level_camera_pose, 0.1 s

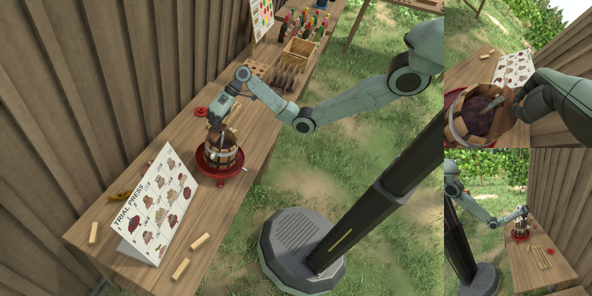R 45 886 899, -19 98 -1, -60 -13 -79, 1, tips 19 41 148, 22 68 150, 8 54 76, -14 52 67. Base. Camera 1158, 6 75 65, 100 -8 0
R511721475481598499440487421001t500500500i500500500m500500500r500500500 B500500500

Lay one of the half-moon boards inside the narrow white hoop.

R511724475481598498441487420000t501513496i502487496
